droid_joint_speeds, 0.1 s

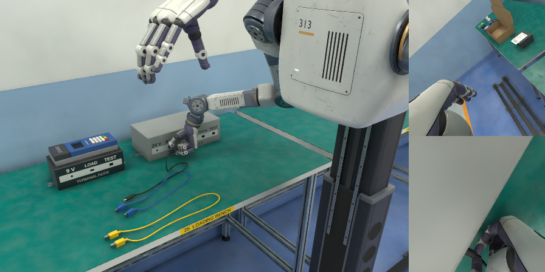R joints -41 13 51 95 50 -58 136, 162 -609 35, 83 -20 -52, -53 1 -85, 0, tips 16 37 106, 19 53 108, 7 45 62, -10 43 56, -22 42 51. L joints 116 14 -86 111 -99 95 -84, 449 -42 526, 0 0 -100, -100 0 0, 96, tips 15 12 123, 21 -106 124, 4 -106 125, -13 -107 122, -28 -104 102. Torso joints 859. Base. Camera 742 471 677, -51 -75 -43, -82 57 -1

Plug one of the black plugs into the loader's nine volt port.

[0.00, -0.01, -0.01, 0.01, -0.01, 0.00, 0.01, 0.99, 0.000, 0.000, 0.000, 0.000, 0.000, 0.000, 0.000, 0.000, 0.000, 0.000, 0.000, 0.000, 0.000, 0.000, 0.000, 0.00, 0.00, 0.00, 0.00, 0.00, 0.00, 0.00, 0.00, 0.000, 0.000, 0.000, 0.000, 0.000, 0.000, 0.000, 0.000, 0.000, 0.000, 0.000, 0.000, 0.000, 0.000, 0.000, 0.000, 0.000, 0.000, 0.00]
